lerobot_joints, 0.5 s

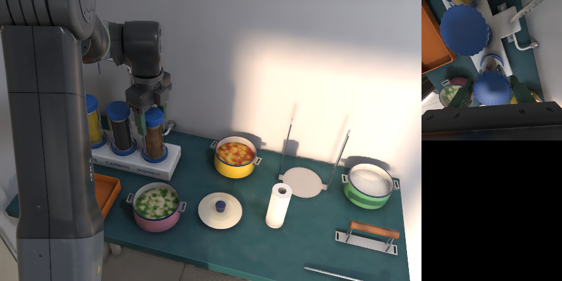R joints -13 40 80 0 60 123, 586 59 957, 0 0 -100, 94 -34 0, 68. Torso joints 466. Camera -82 -210 1602, 70 13 -70, 21 -98 4
{"j1.pos": -13.5, "j2.pos": 40.1, "j3.pos": 80.3, "j4.pos": -0.1, "j5.pos": 59.5, "j6.pos": 123.3, "grip.pos": 61, "t1.pos": 465.5}

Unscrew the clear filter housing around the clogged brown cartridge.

{"j1.pos": -13.6, "j2.pos": 40.1, "j3.pos": 80.6, "j4.pos": -0.2, "j5.pos": 59.1, "j6.pos": 141.8, "grip.pos": 43, "t1.pos": 465.6}
